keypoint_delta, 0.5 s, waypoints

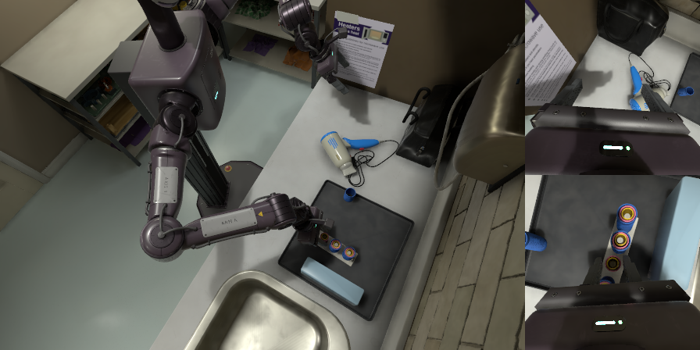R 87 951 240, 48 87 -13, -26 0 -97, 38. L 189 756 735, 64 77 -9, -15 0 -99, 110. Base. Camera 1907, -11 89 45, 99 12 0

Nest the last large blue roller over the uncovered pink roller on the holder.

R531463542500500518501500495 L499500500 B500500500
